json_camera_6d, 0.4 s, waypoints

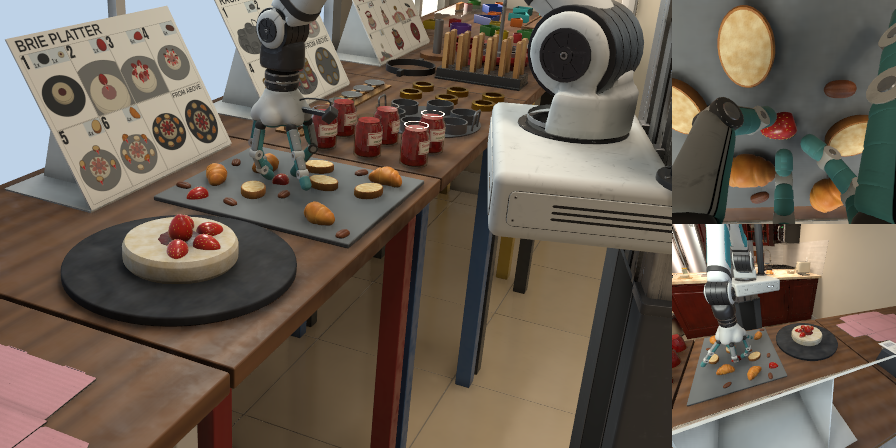R -100 -99 1509, -4 92 40, -99 1 -13, 34, tips 0 -25 147, 111 -36 131, 15 20 146, -15 20 147, -113 -37 129. Camera 1413, 4 -92 -40
{"arm": {"position": [-0.100, -0.099, 1.509], "rotation": [0.120, 0.402, -0.907, -0.992, 0.010, -0.127], "gripper": 0.034, "thumb": [0.000, -0.025, 0.147], "index": [0.111, -0.036, 0.131], "middle": [0.015, 0.020, 0.146], "ring": [-0.015, 0.020, 0.147], "little": [-0.113, -0.037, 0.129]}}

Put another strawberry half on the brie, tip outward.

{"arm": {"position": [-0.099, -0.087, 1.514], "rotation": [0.120, 0.404, -0.907, -0.992, 0.008, -0.128], "gripper": 0.032, "thumb": [0.000, -0.023, 0.147], "index": [0.113, -0.037, 0.129], "middle": [0.014, 0.019, 0.146], "ring": [-0.014, 0.019, 0.147], "little": [-0.112, -0.036, 0.130]}}
